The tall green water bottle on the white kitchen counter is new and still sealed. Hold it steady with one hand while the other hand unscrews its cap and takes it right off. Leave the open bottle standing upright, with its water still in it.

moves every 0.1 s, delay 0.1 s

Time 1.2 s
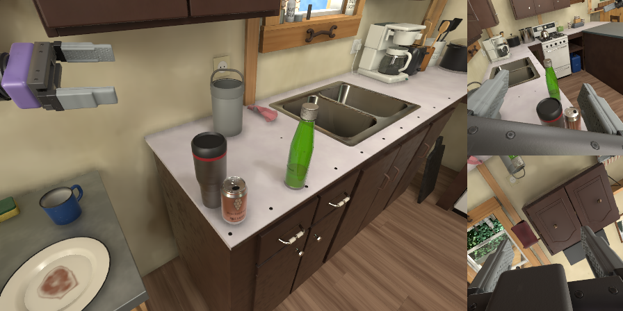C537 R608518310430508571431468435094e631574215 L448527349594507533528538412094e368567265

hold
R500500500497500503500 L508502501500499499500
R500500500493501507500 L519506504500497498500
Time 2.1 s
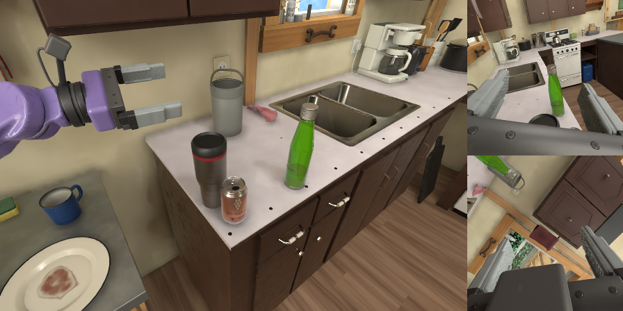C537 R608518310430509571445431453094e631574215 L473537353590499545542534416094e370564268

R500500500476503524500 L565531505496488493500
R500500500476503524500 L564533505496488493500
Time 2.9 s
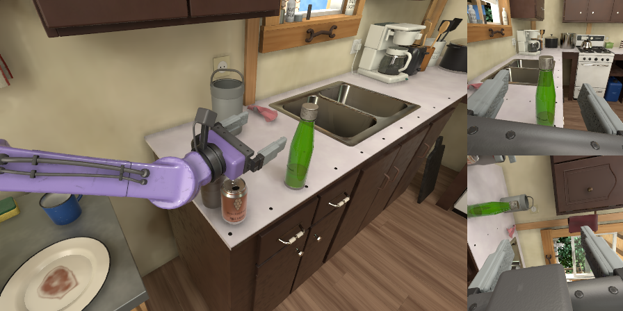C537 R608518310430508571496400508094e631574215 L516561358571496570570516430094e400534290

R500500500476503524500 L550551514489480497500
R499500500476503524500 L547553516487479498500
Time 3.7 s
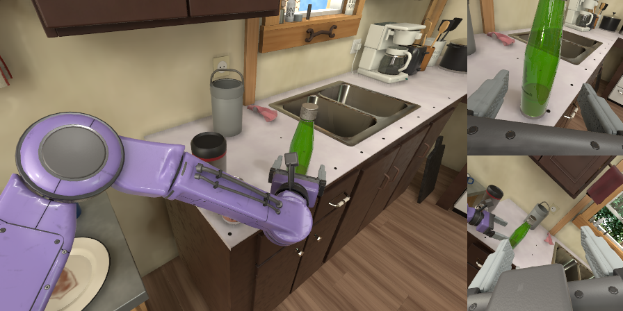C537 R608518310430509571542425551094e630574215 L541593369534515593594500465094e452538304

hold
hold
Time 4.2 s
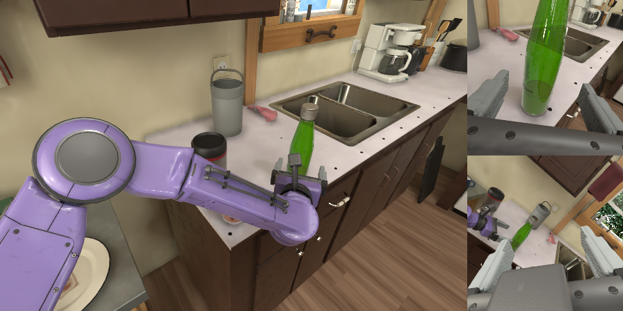C537 R608518310430509571543427552094e631574215 L542595370532517593595500468094e455540304

L502508516e504508503
L504512527
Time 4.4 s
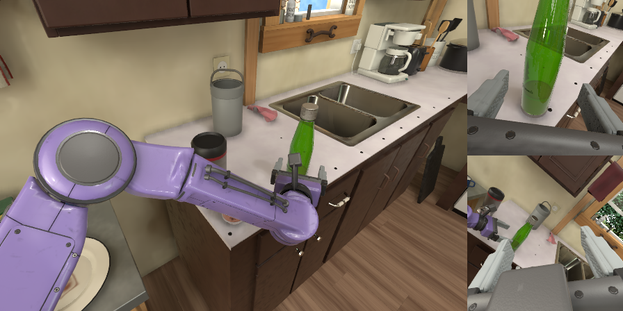C537 R608518310430509571543427552094e631574215 L542595371532517593595500468094e455540304

L507513536
L509511540
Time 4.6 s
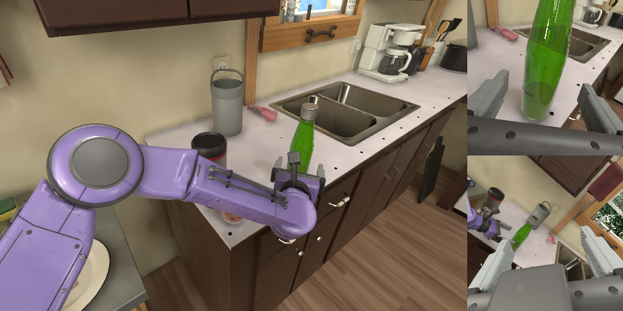C537 R608518310430509571543427552094e631574215 L543597376532517593595500468094e456543305

L510510538
L510507532
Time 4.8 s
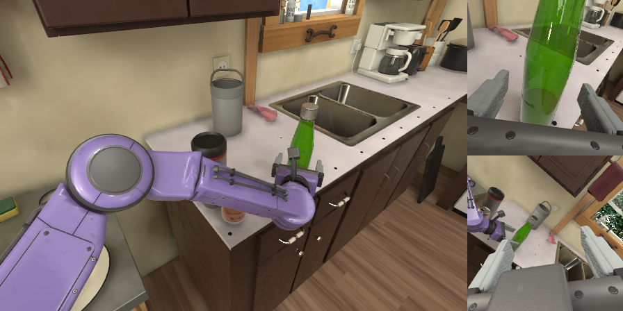C537 R608518310430509571543427552094e631574215 L544599383532517593595500468094e458547307

L508505526
L506503520
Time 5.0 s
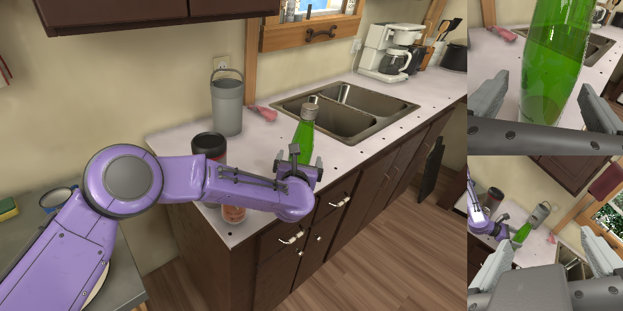C537 R608518310430509571543427552094e631574215 L546601389532517593595500468094e460552308

L505502515
L503501509
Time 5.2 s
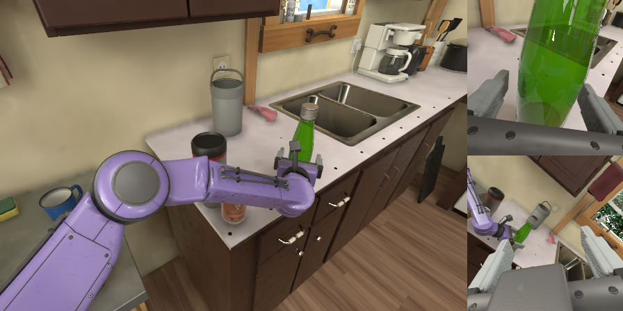C537 R608518310430509571543427552094e631574215 L547601392532517593595500468094e461555309

hold
L500500501
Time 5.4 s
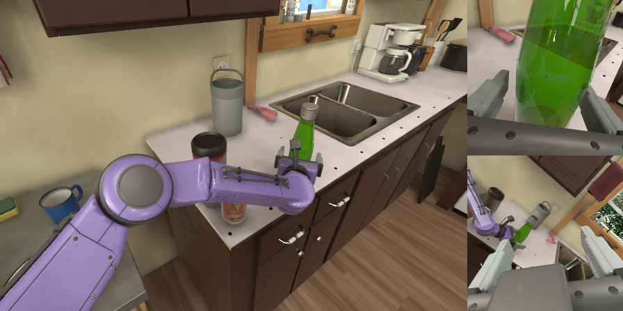C537 R608518310430509571543427552094e631574215 L548602394532517593595500468094e462556309

L500500500500500500460
L500500500500500500460
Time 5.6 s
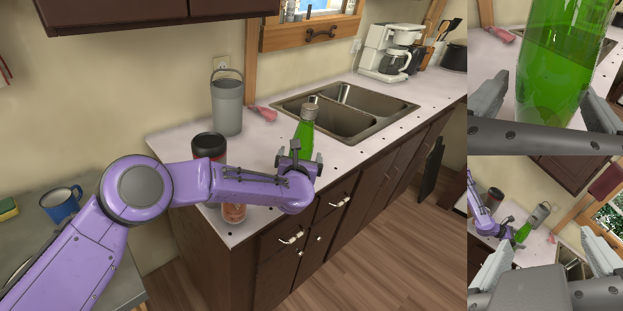C537 R608518310430509571543427552094e631574215 L548602394532517593595500468094e462557309

L500500500500500500460
L500500500500500500460
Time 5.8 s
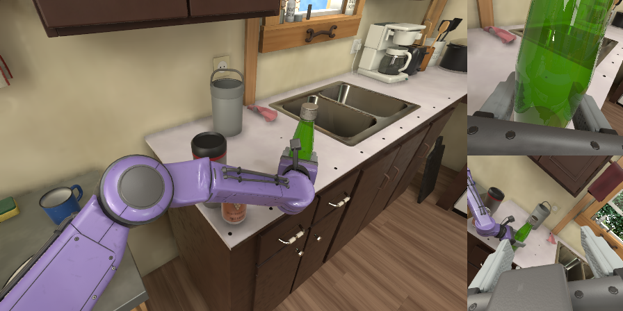C537 R608518310430509571543427552094e631574215 L548602394532517593595500468068e462557309

L500500500500500500490
L500497500500500500490
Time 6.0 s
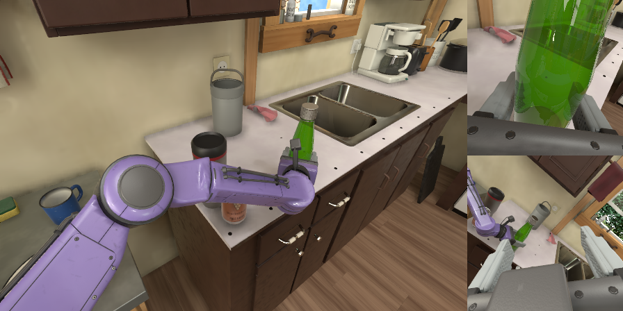C537 R608518310430509571543427552094e631574215 L548602394532517593595500468068e462557309

L500493500500500500490
L500487500
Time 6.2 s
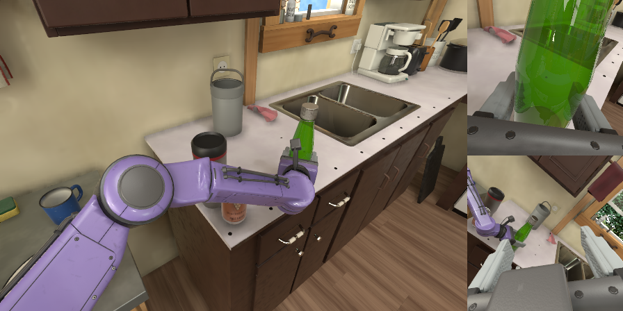C537 R608518310430509571543427552094e631574215 L548602394532517593595500468068e462557309

L499482500
R499499499 L499481499
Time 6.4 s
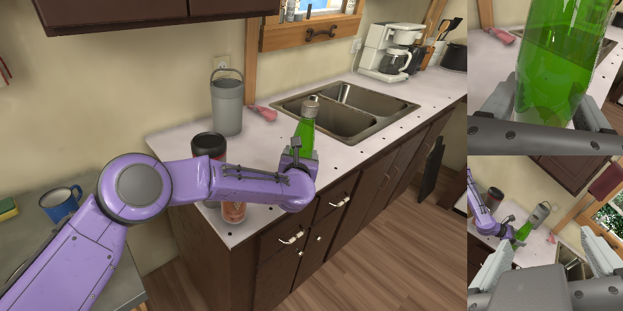C537 R608518310430509571543427552094e631574215 L548599394532517593595500468068e462556308

L499482499
L499487499
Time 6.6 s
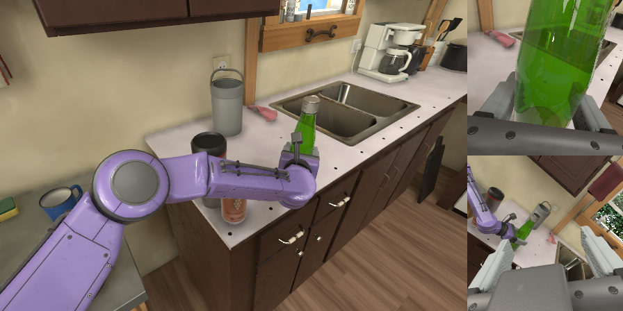C537 R608518310430509571543427552094e631574215 L548596394532517593595500468068e461554308

hold
hold
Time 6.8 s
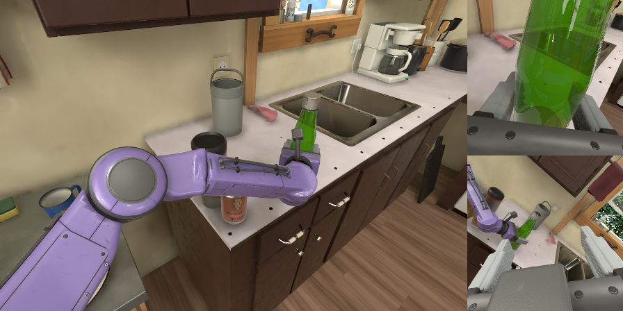C537 R608518310430509571543427552094e631574215 L548594394532517593595500468068e461553308

hold
hold
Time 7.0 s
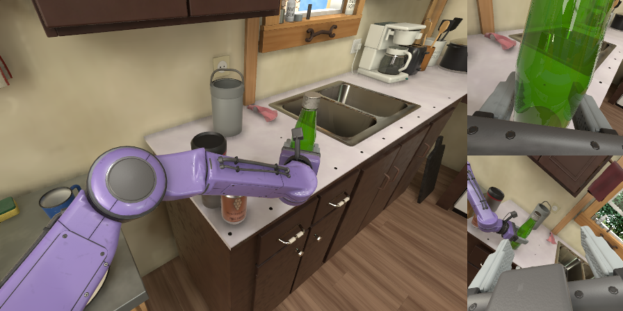C537 R608518310430509571543427552094e631574215 L548594394532517593595500468068e461553308

hold
L499498499
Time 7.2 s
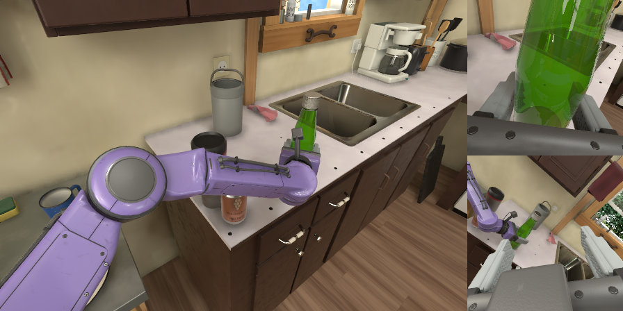C537 R608518310430509571543427552094e631574215 L548594394532517593595500468068e461553308

hold
hold
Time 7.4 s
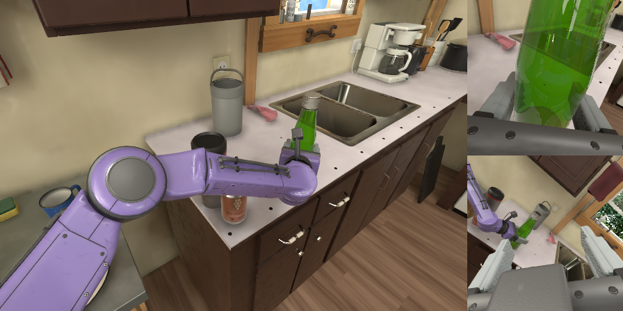C537 R608518310430509571543427552094e631574215 L548594394532517593595500468068e461553308

hold
R491505506491501500500 L501498495
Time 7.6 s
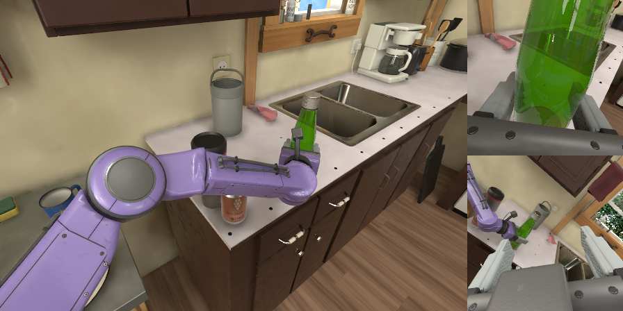C537 R608518310430509571543427552094e631574215 L548594394532517593595500468068e460553308

R481512515481502500500 L502498490
R467520527467505500500 L503496483
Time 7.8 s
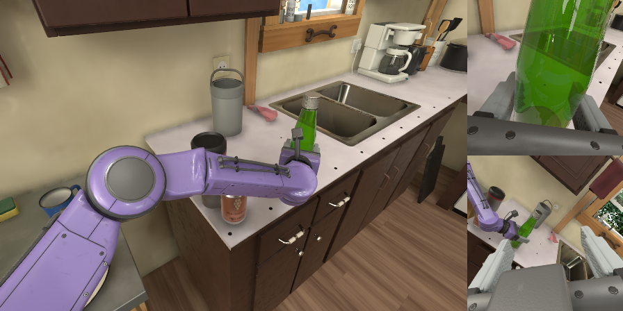C537 R606519311430513570544430556094e631573215 L548594393532517593595500468068e460553308

R457526536458509499500 L504496477
R451529542452513498500 L505495473
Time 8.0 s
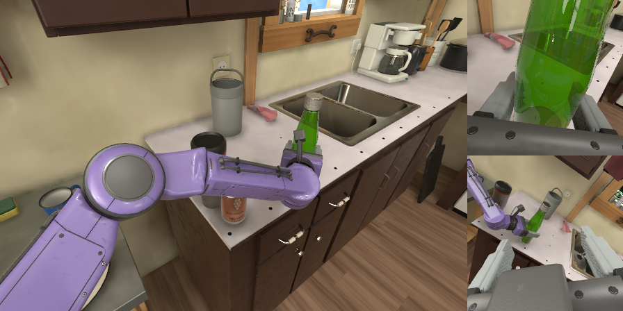C537 R600523316432527568546442568094e630569218 L548594390532517593595500468068e460551307

R449531544451517497500 L506495471
R449531544452522496500 L506495470e503484491
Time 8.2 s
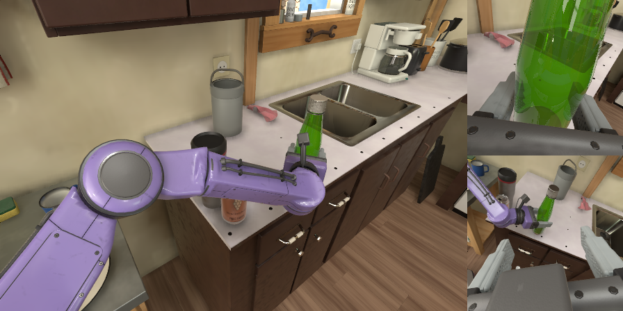C537 R592528324437547562551464578094e629560224 L550593385532517593595500468068e461549306

R449531543454526494500 L506497470500501500500e505485491
R449530542456529492500 L506499469
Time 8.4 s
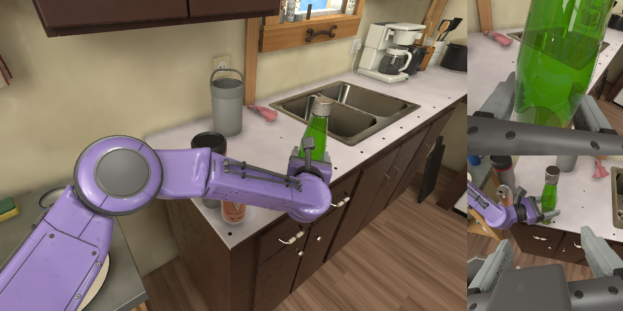C537 R583534332447566553560486578094e625548232 L551592380532517593595500468068e461547305

R449529540458532490500 L506502469
R450528538460535488500 L506505470
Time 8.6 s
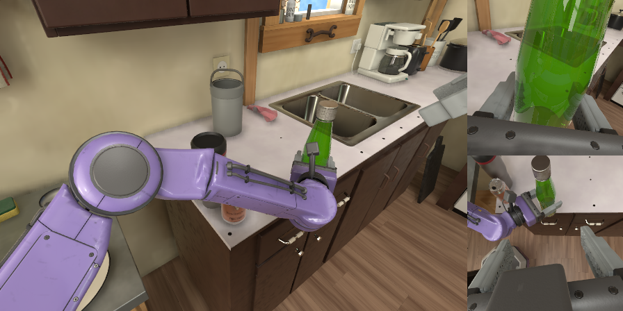C537 R575539339458581541573502568094e617538242 L552593375533517593594500467068e462544304

R452526534463537486500 L506508472
R456523528468537484500 L506509475
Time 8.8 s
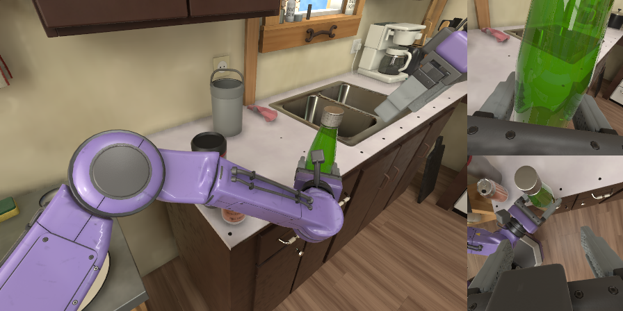C537 R567544346472592527586511550094e605529253 L553594369533517593594500467068e463543302

R461519522474534483500 L505508478
R470513514482527485500 L503506484
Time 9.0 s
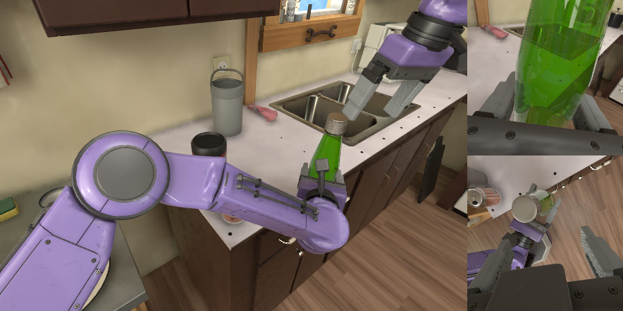C537 R559548351486598513596510527094e589525265 L554596365532517593594500467068e465542301

R478508507489519489500 L502505488
R488503502494510494500
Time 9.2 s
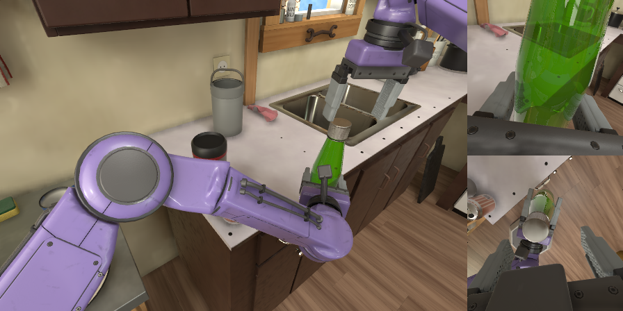C537 R554551353496600503599503510094e574526273 L555597362533517593594500467068e467542300

hold
R500499500500501500500
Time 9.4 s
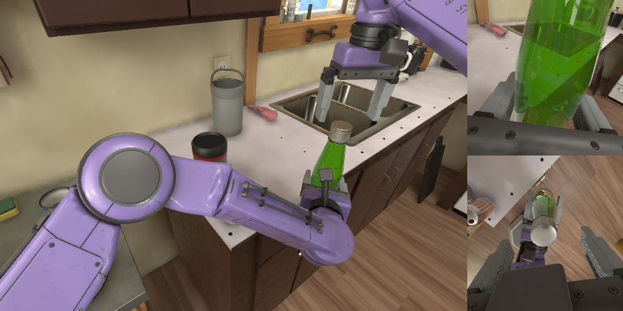C537 R552551354500600500600500504094e567528277 L555597361533517593594500467068e467542300

hold
L500499499
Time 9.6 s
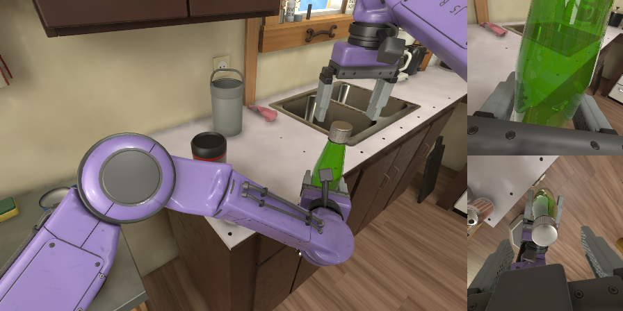C537 R552551354500600500600500504094e565528277 L555598361533517593594500467068e467542300

hold
hold
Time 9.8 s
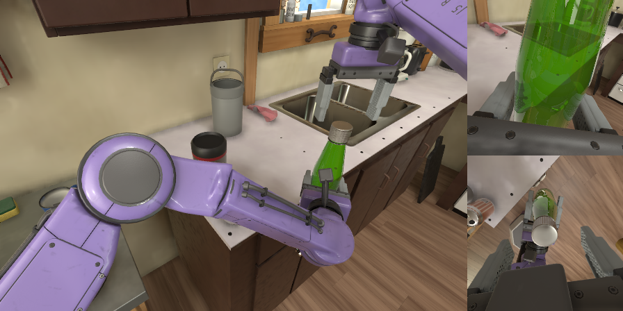C537 R552551354500600500600500504094e566528277 L555598361533517593594500467068e467542300

hold
hold
